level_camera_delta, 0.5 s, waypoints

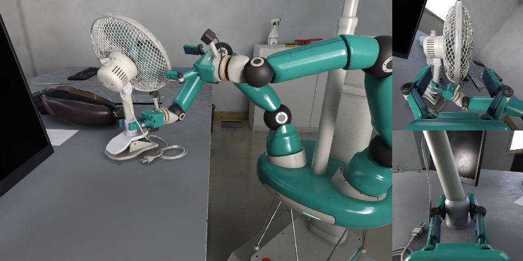R -229 332 864, -64 -8 -77, -77 0 64, 40. L -56 111 776, -88 -5 48, 43 -52 74, 96. Camera 429, 0 38 93, 100 0 0

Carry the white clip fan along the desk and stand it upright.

R502500497499499499461 L445499530501501501500
